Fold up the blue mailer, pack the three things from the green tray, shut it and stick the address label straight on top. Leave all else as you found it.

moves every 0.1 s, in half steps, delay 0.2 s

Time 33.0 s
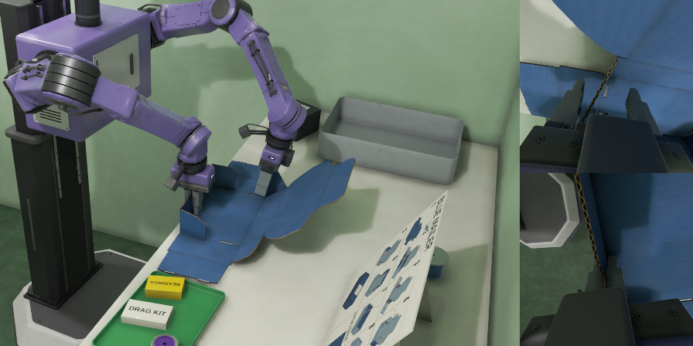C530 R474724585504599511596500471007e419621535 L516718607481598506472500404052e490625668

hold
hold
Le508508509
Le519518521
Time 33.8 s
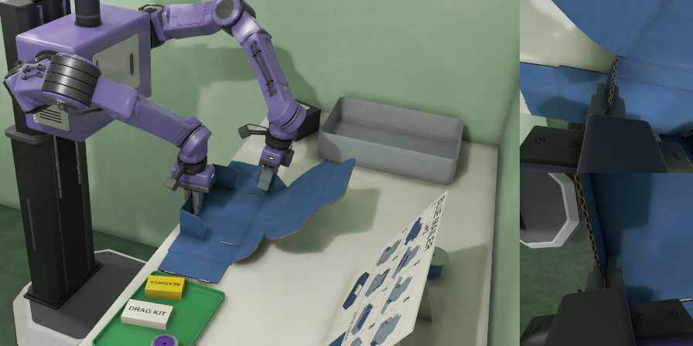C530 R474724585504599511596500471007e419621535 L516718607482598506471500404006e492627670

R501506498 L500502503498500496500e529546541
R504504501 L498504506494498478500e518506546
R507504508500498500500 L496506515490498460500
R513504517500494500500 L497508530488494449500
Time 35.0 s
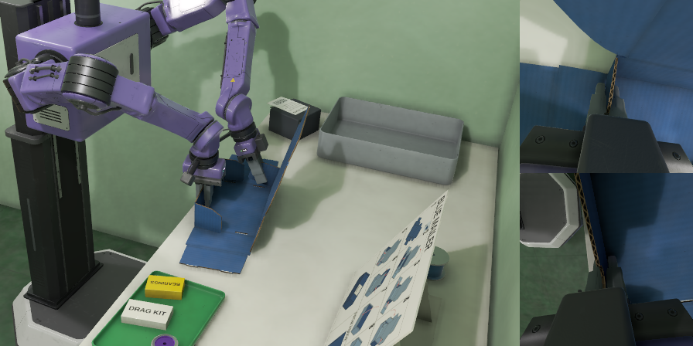C530 R480724593502599512598500481007e426622540 L517721620543590491481500402006e493615686

L503514512
R503502502 L501512506
R502500501 L500514503
hold
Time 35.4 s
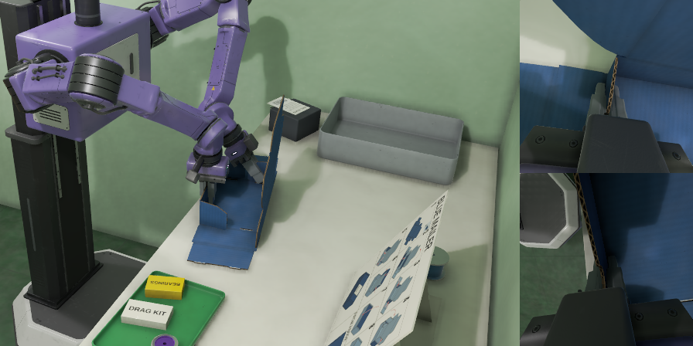C530 R482724596503599512599500483007e429623542 L517722623561579489483500401006e490613681

hold
hold
R502500501499500502511
hold
hold
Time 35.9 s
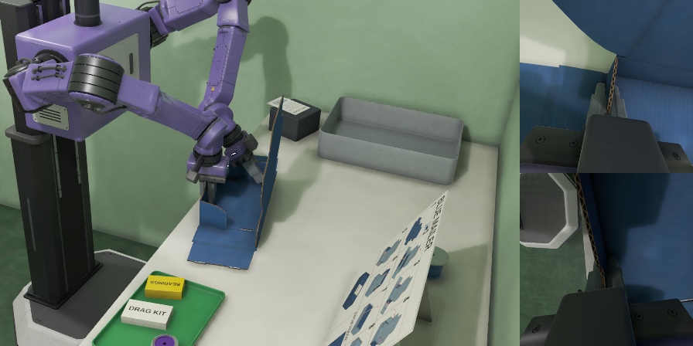C530 R481724596502599512599500483018e429623542 L517722623561578489483500401006e490613680

hold
R501486498
R498446493e472478487
R498406486502504501500e453462480
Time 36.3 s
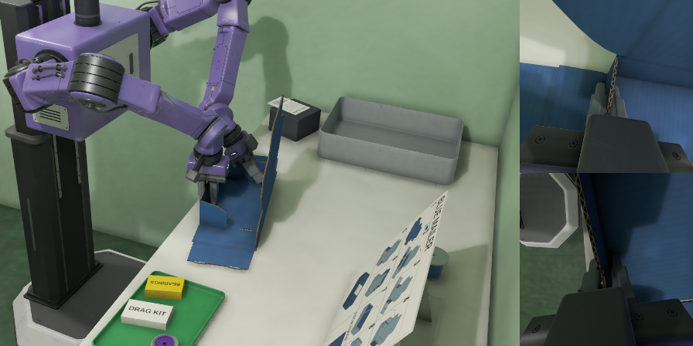C530 R481723596502599512599500483018e429622542 L517722623561578489483500401006e490613680

R500388470503514502500
R507398450508530506500
R518430426513552510500
R528460409518568513500
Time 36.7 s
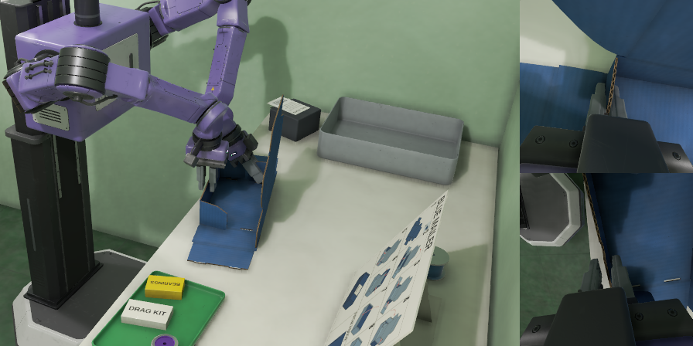C530 R481708592502599513597501477018e421616539 L517722623561578489483500401006e490613680

R535480396520578517500e459514465
R537488393520582517500e467520468
R537492396521582518500
R539496404523582519500
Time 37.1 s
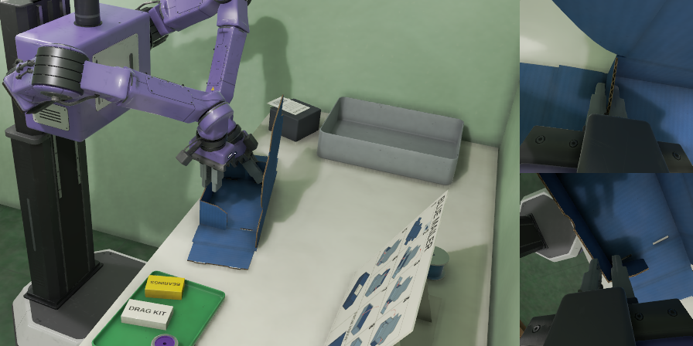C530 R485702576502597523580512441018e413617533 L517722623561578489483500401006e490613680

R545502416523582522500
R552506426525580526500
R556512437527578527500
R560514445529576529500
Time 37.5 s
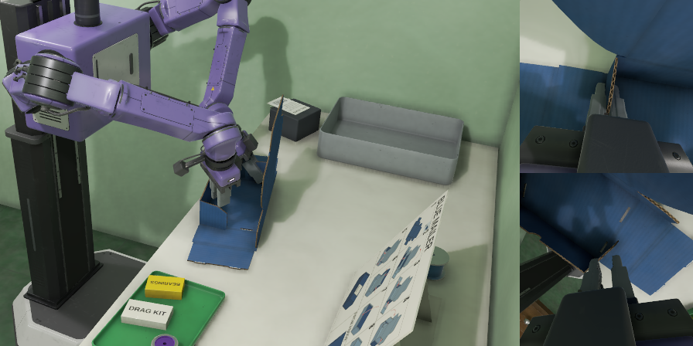C530 R492702562504594534544530415018e413620531 L517722623561578489483500401006e490613680

R567518450531574528500
R580520452530568527500
R598520458523552519500
R608524468513532512500
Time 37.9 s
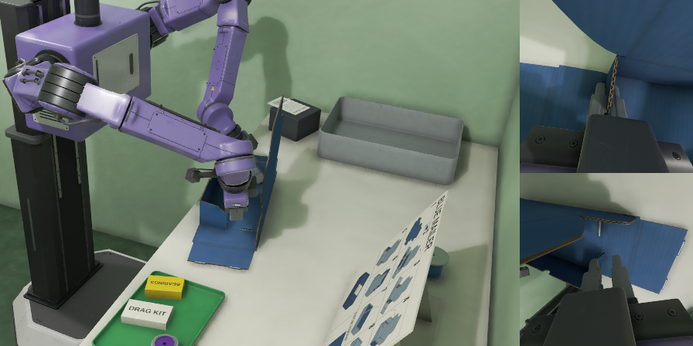C530 R502704553506587548500548412018e420627533 L517722623561578489483500401006e490613680

R602540483
R577556497
R534570511
R496570519496500495500
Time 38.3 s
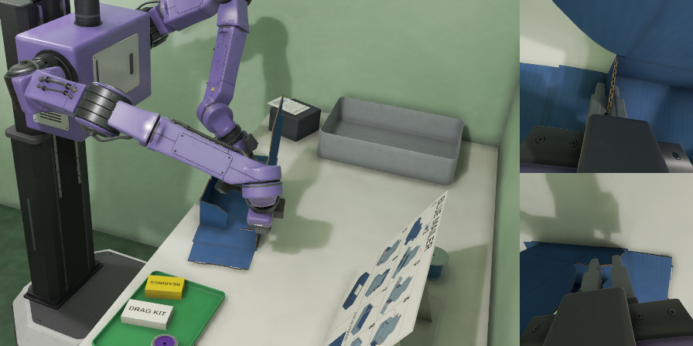C530 R516709548508585553485553417018e432637540 L517722624561578489483500401006e490613680

R464552525490502490500e450466453
R446532530481506481500e423428436
R443514537469510467500e405398440
R447508545462514457500e410384463
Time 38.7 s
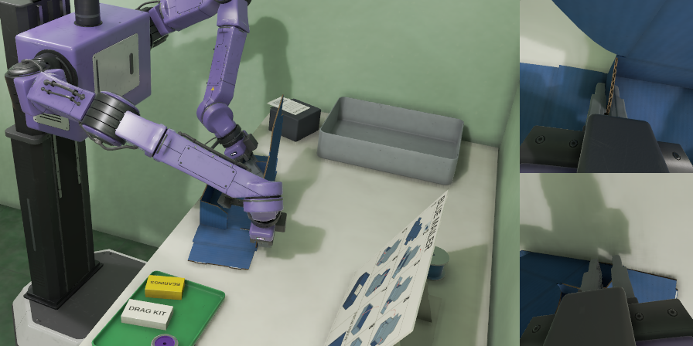C530 R514719552512586549486550415018e432639538 L517722624561578489483500401006e490613680

R451510563465510459500 L502514501
R459512579474506468500
R475514591
R493516590
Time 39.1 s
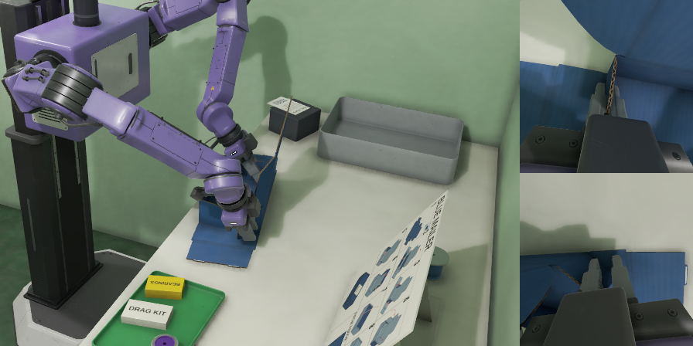C530 R506718559536588531489537408018e419622534 L516722624561579490484500401006e490613681

R508506583496500499500 L505514496500502500500
R514504582 L505514496
R516502562
hold
